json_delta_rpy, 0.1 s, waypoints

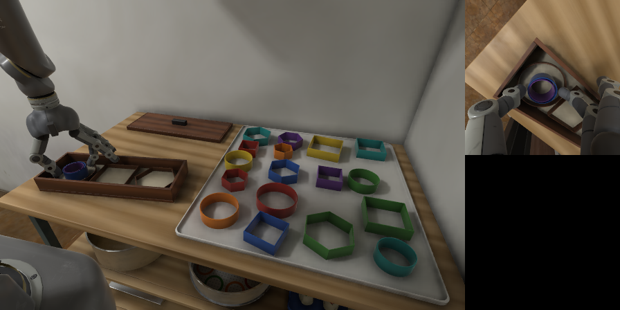R 498 314 50, 2 -2 -100, 68 -73 2, 63, tips 0 -44 176, 30 107 170, 0 42 178, -30 107 170. Base. Camera 15 -272 458, 82 21 -53, 24 -97 -2

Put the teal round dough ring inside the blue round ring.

{"arm": {"position": {"x": 0.0, "y": -0.3, "z": 9.9}, "rotation": {"roll": -0.2, "pitch": 0.3, "yaw": -0.8}, "grip": 0.42, "thumb": {"thumb_x": 0.0, "thumb_y": -2.3, "thumb_z": 0.0}, "index": {"index_x": 0.0, "index_y": 14.6, "index_z": -10.7}, "middle": {"middle_x": 0.0, "middle_y": 2.2, "middle_z": 0.0}, "ring": {"ring_x": 0.0, "ring_y": 14.6, "ring_z": -10.7}}, "base": {"forward": 0.4, "left": 0.0, "turn_left": 0.0}}
